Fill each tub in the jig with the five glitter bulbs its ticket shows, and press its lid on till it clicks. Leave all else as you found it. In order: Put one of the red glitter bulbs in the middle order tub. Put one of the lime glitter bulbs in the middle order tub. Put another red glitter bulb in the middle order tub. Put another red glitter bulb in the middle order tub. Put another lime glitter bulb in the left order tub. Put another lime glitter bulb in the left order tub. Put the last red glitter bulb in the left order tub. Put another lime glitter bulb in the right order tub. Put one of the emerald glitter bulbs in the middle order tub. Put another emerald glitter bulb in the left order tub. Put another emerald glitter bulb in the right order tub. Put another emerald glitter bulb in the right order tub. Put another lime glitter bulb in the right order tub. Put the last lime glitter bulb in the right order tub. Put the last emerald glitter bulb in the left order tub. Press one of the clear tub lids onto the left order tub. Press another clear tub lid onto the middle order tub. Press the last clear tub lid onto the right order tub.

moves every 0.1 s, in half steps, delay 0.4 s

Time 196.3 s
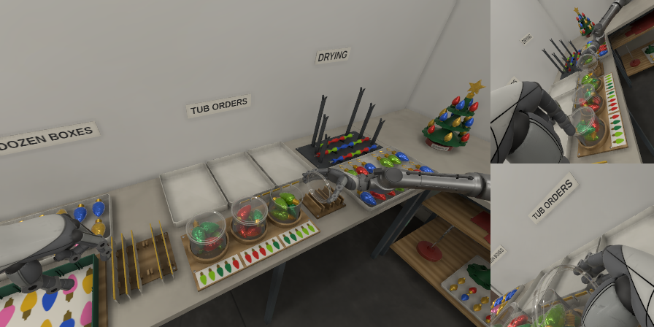C538 R568641398414526455454499589104t508487630i526620630m507617632r488615630e697608358 L435592296511598513435517426027t514479634i517419636m507453580r489456571e452559198

R468474493544458481500t498523503e445496531
R468484491544460479500t497523503e437488533
R468490489544460479500t497523502i497479506r502494501e437484531
R466494487544460479500t497523502e435490529
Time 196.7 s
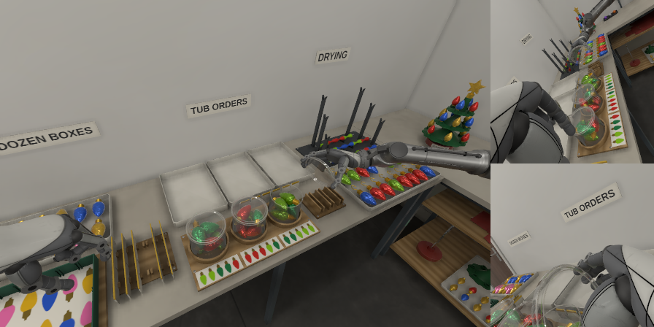C538 R564624397429546447435486575104t508487630i526620630m507617633r488616630e694594362 L435593296511598513435517426027t514479634i517419636m507453580r489456571e452559198

R466494489544460479500t497523502e427486529
R466500487544460479500t497522502i497479506e428482525 Le498500506
R464504485544460479500t496521502i497480506m501490501
R462510485546460481500t496521502
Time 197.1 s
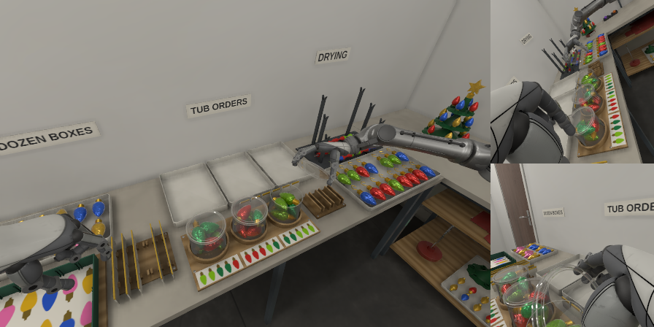C538 R558623396453572448414478547104t509487631i526621630m507618633r488616630e683592368 L435593296511599513435517426027t514479634i517419636m507453580r489456571e452559198

R458520483546460479500t496521502i497479506
R454534481542464481500t496521502i497478507
R450550481534468483500t496521502
R458556483526476489500t496521502
